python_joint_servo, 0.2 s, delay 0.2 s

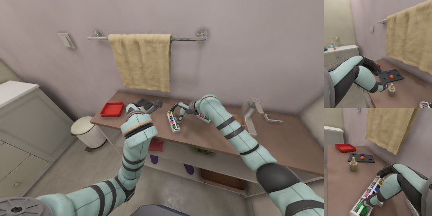R joints 62 16 -33 78 78 -71 43, 572 88 70, -25 48 -84, 84 55 6, 72, tips 13 -2 105, 18 81 106, 4 83 105. L joints 34 0 -17 141 7 -147 134, 470 212 194, 71 -6 -70, -23 -96 -16, 30, tips 12 -18 104, 18 -60 105, 3 -60 105. Torso joints 180. Base. Camera 187 25 520, 67 23 -71, 27 -96 -6
right.servo_j([1.083, 0.275, -0.581, 1.355, 1.361, -1.244, 0.747])
right.gripper.move(0.072)
right.move_thumb(0.013, -0.002, 0.105)
right.move_index(0.018, 0.081, 0.106)
right.move_middle(0.004, 0.083, 0.105)
left.servo_j([0.592, 0.000, -0.293, 2.458, 0.131, -2.568, 2.332])
left.gripper.move(0.030)
left.move_thumb(0.012, -0.018, 0.104)
left.move_index(0.018, -0.060, 0.105)
left.move_middle(0.003, -0.060, 0.105)
torso.move(0.180)
base.move(0.000, 0.000, 0.000)

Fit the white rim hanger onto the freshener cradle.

right.servo_j([1.110, 0.322, -0.565, 1.396, 1.406, -1.303, 0.796])
right.gripper.move(0.074)
right.move_thumb(0.013, -0.004, 0.104)
right.move_index(0.018, 0.083, 0.105)
right.move_middle(0.004, 0.082, 0.105)
left.servo_j([0.590, 0.001, -0.294, 2.457, 0.131, -2.567, 2.333])
left.gripper.move(0.029)
left.move_middle(0.003, -0.061, 0.105)
